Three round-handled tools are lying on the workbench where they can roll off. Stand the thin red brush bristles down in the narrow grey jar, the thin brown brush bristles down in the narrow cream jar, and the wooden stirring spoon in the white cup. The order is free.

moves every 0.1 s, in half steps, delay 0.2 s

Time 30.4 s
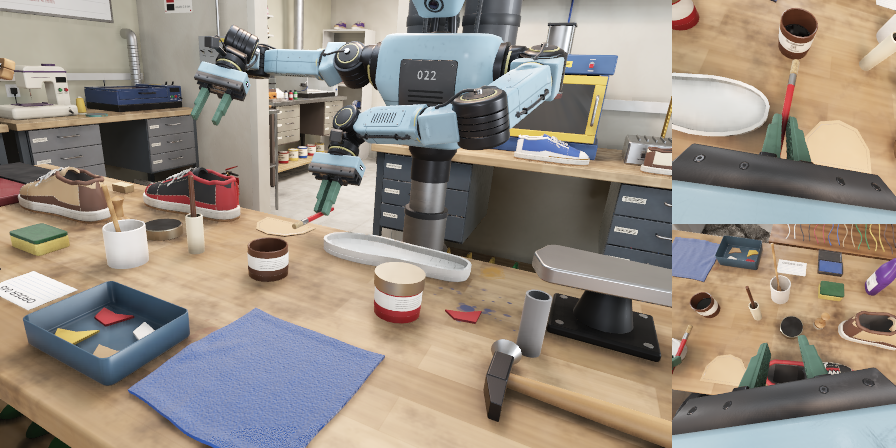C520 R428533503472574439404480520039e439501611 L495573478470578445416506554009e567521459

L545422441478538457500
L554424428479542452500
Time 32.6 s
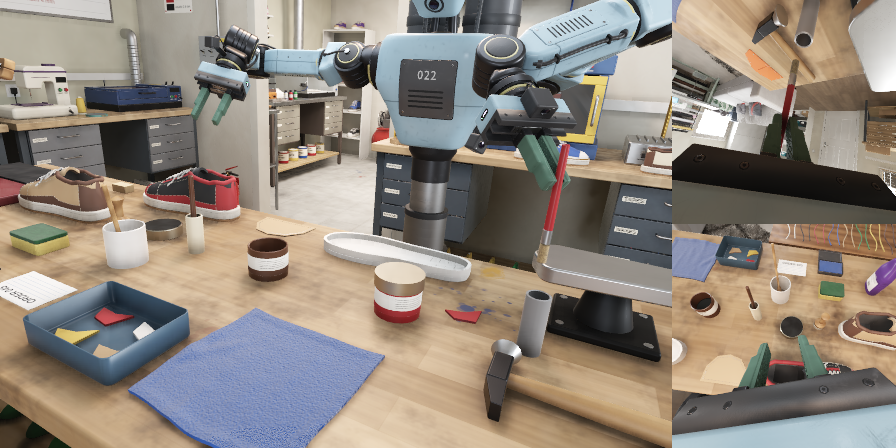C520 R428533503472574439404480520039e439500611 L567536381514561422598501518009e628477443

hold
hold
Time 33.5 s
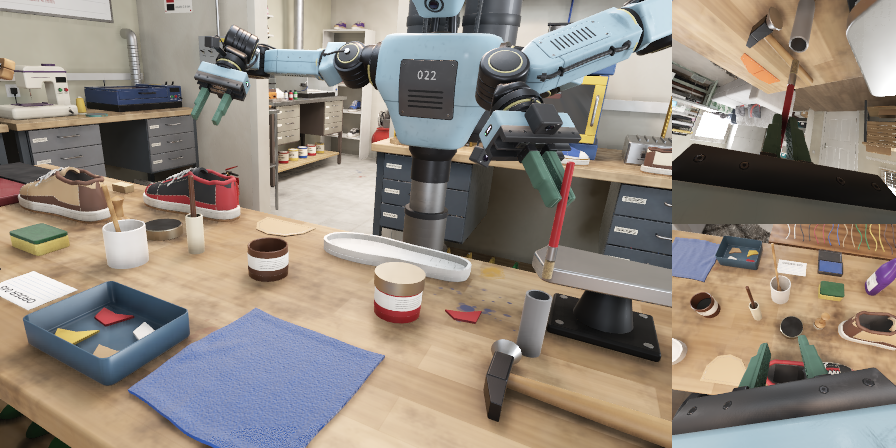C520 R428533503472574439404480520039e439501611 L567541382514562423598502519009e628480442

L499522503
L498524501
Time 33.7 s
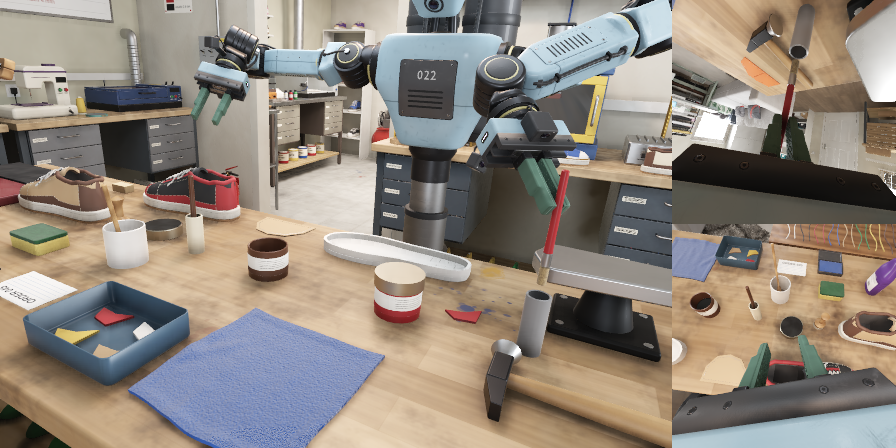C520 R428533503472574439404480520039e439501611 L567544382514563423598502520009e627481442

L499534498
L499546498
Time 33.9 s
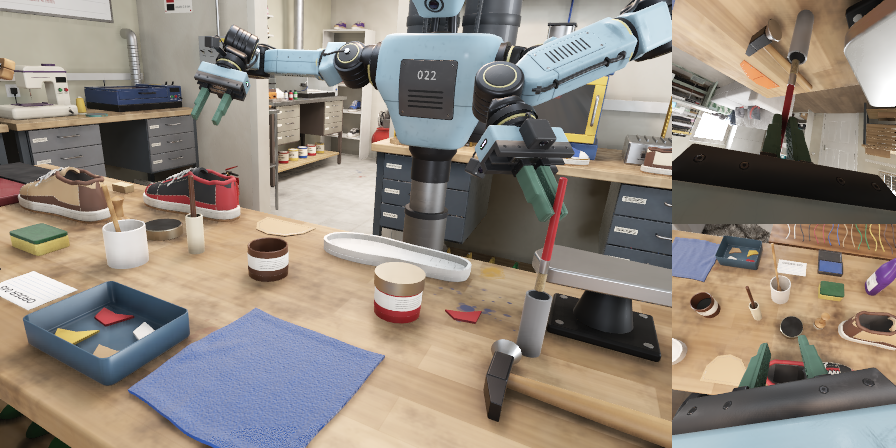C520 R428533503472574439404480520039e439501611 L567546383514563424598502520009e627482441

L500550500
L500550500
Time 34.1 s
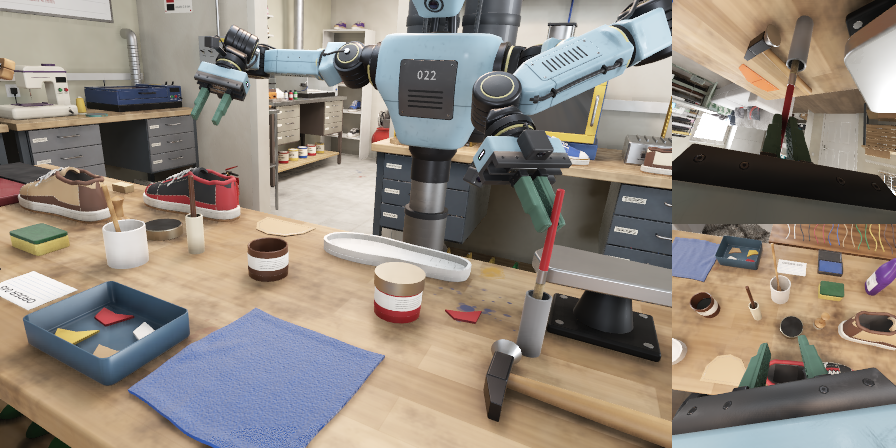C520 R428533503472574439404480520039e439501611 L566553382514563424598502520009e626485441

L502550499
L500546500
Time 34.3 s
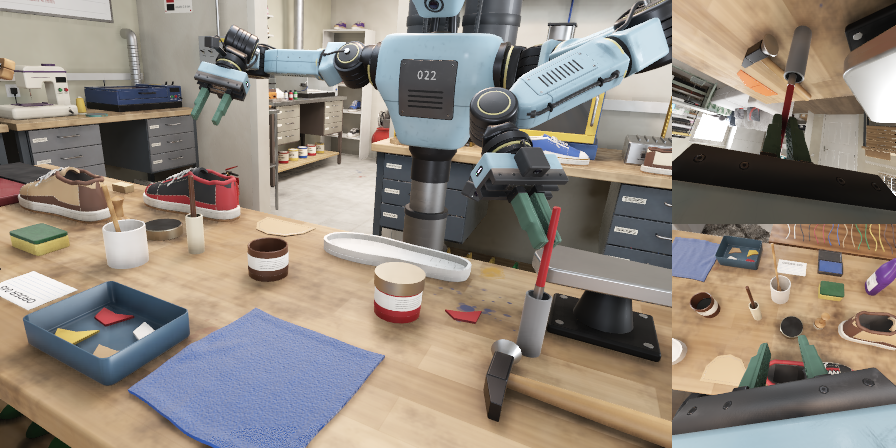C520 R428533503472574439404480520039e439501611 L566558382514563424598502520009e624487440

L500538500
L500526500
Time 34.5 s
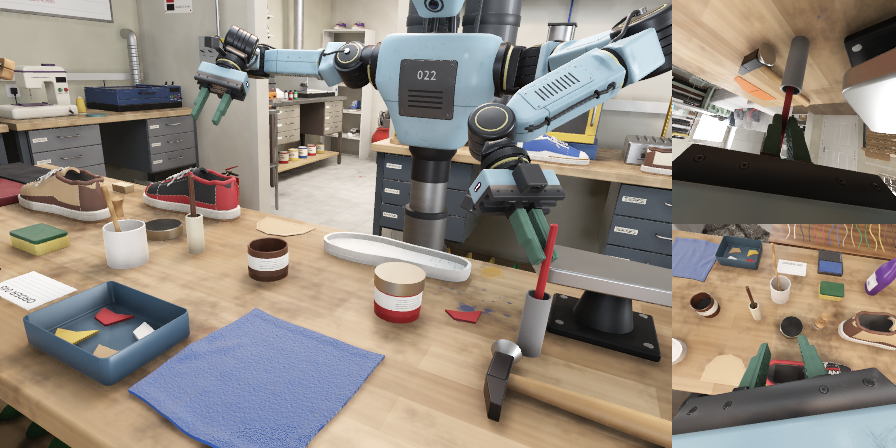C520 R428533503472574439404480520039e439501611 L566563383514563424598502520009e623490439

L500516500
L500510500
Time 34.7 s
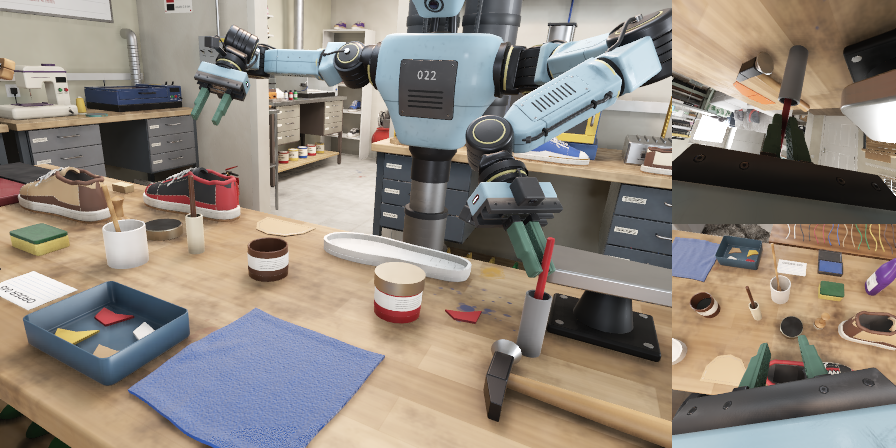C520 R428533503472574439404480520039e439501611 L566566382514563424598503520009e623492439

L500506500
hold
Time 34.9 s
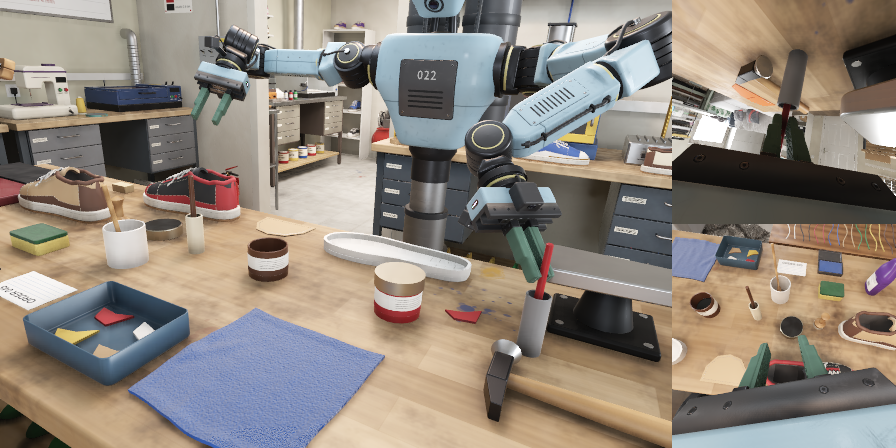C520 R428533503472574439404480520039e439501611 L566566382514563424598503520009e622493439

hold
hold
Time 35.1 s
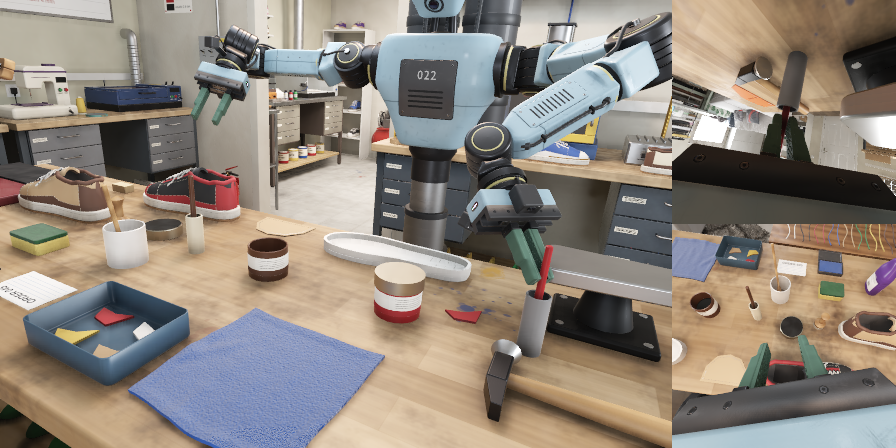C520 R428533503472574439404480520039e439501611 L566567383514563424598503520009e622493439

L500498500500500500531
hold
L500500500
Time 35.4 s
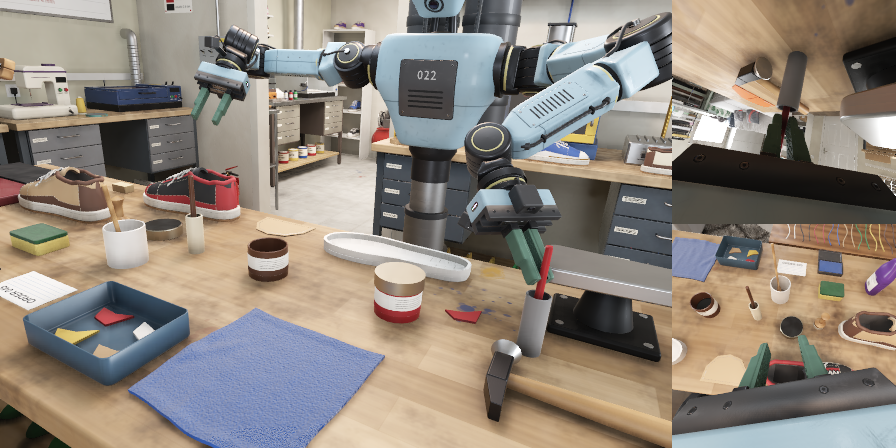C520 R428533503472574439404480520039e439501611 L566567383514563424598503520016e622493439

hold
hold
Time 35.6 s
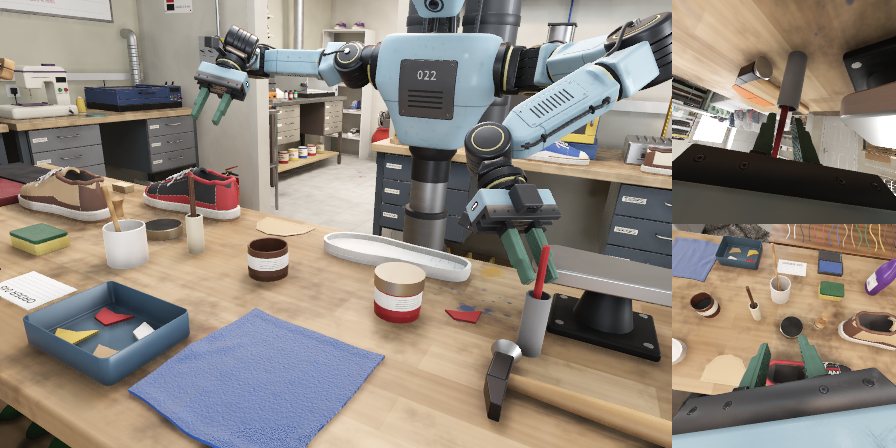C520 R428533503472574439404480520039e439501611 L566567383514563424598503520040e622493439

hold
L499488510
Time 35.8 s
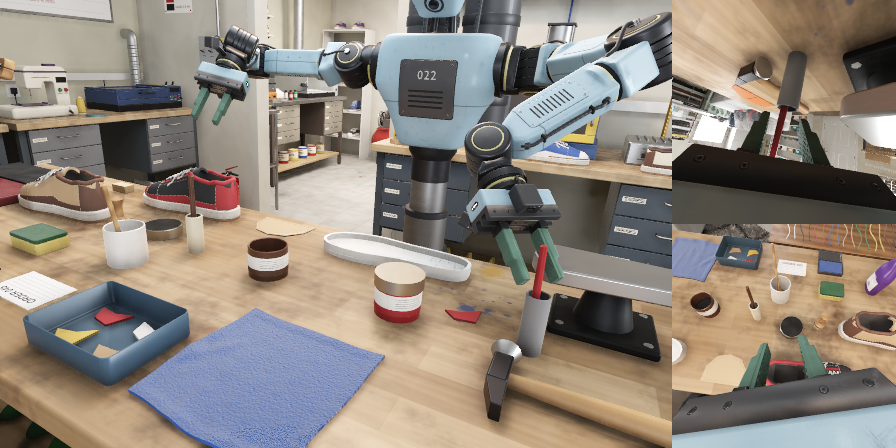C520 R428533503472574439404480520039e439501611 L566567383514563424598503520040e622493439

L495466527
L492442540
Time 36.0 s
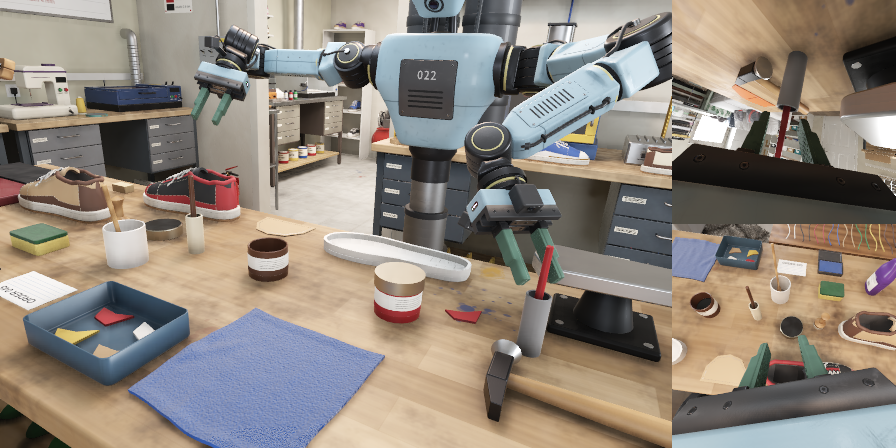C520 R428533503472574439404480520039e439501611 L566566383514563424598503520040e623492439

L489422550e511448510
L488408552
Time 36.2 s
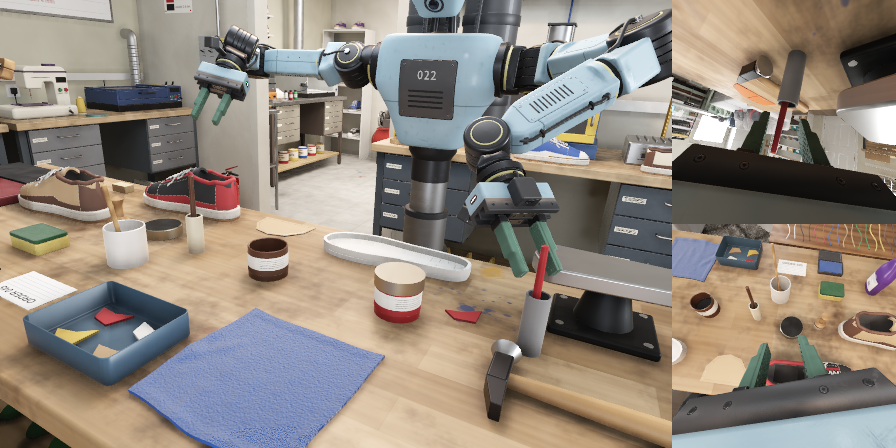C520 R428533503472574439404480520039e439501611 L566562386514563424598503519040e624489440

L489402550
L493416542
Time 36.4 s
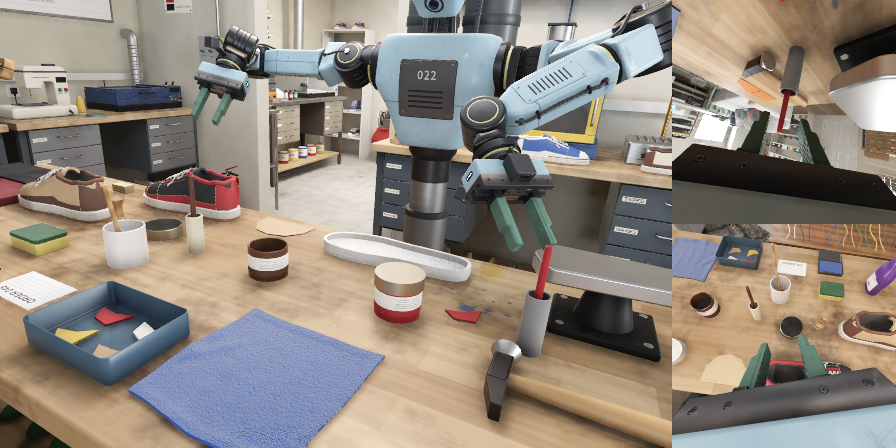C520 R428533503472574439404480520039e439501611 L565552392513563423598503519040e625482441

L494438532
L496464519
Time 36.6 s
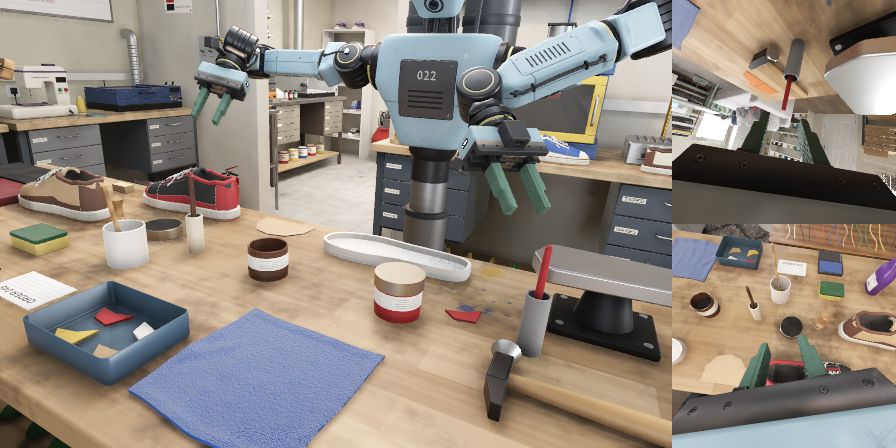C520 R428533503472574439404480520039e439501611 L564539398513563423598502519040e627477443

hold
L500498500
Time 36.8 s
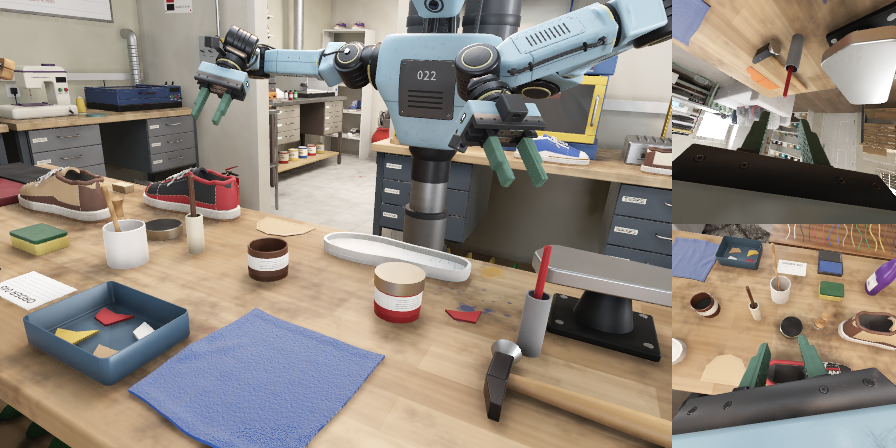C520 R428533503472574439404480520039e439501611 L563536400513563423598503519040e627475443

hold
hold
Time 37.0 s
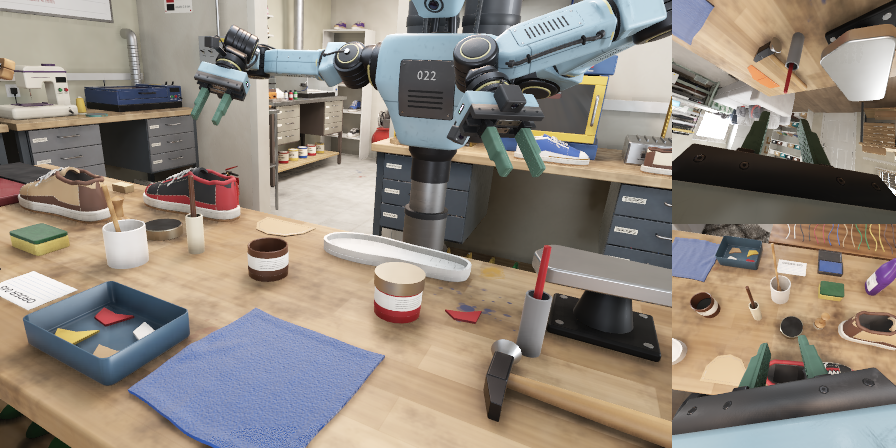C520 R428533503472574439404480520039e439501611 L563535401514563423598502519040e627475443

hold
hold
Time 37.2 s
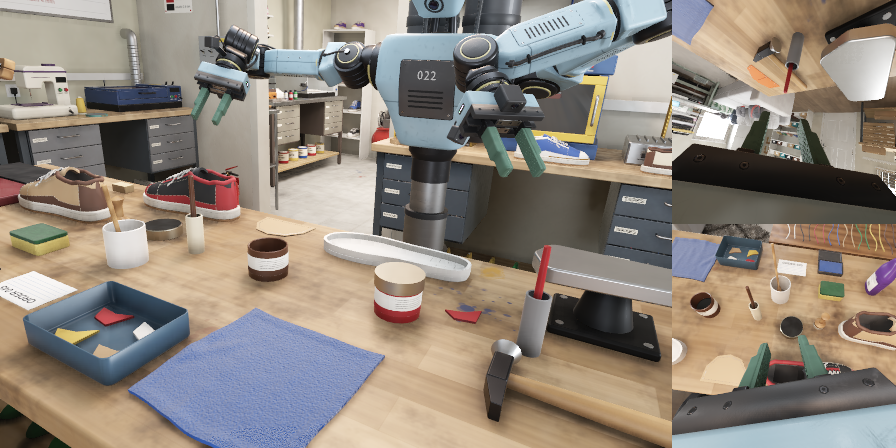C520 R428533503472574439404480520039e439501611 L563535401514563423598502519040e627475443

hold
hold
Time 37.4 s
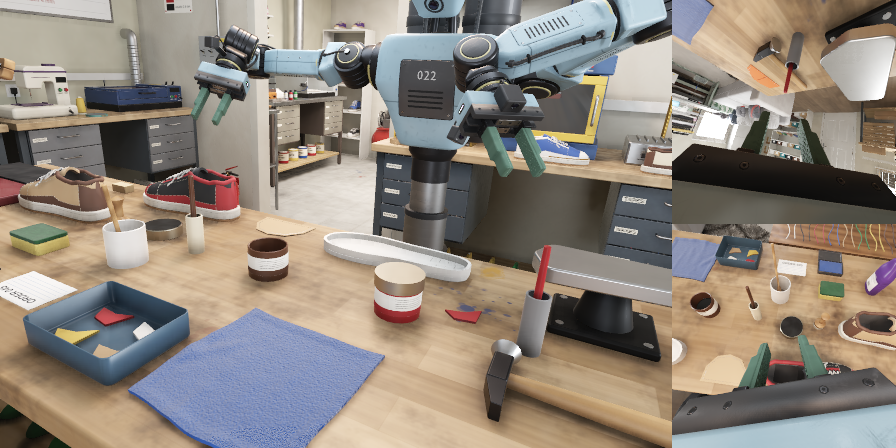C520 R428533503472574439404480520039e439501611 L563535401514563423598502519040e627475443

hold
hold
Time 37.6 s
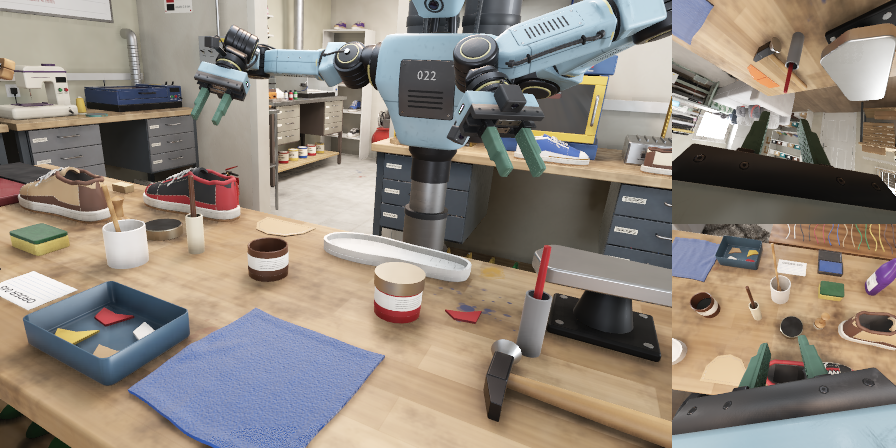C520 R428533503472574439404480520039e439501611 L563535400514563423598502519040e627475443

hold
hold
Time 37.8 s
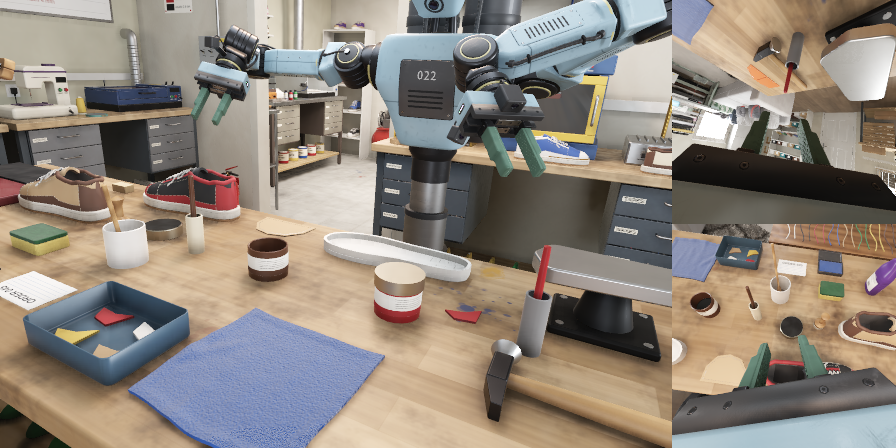C520 R428533503472574439404480520039e439501611 L563535401514563423598502519040e627475443

done
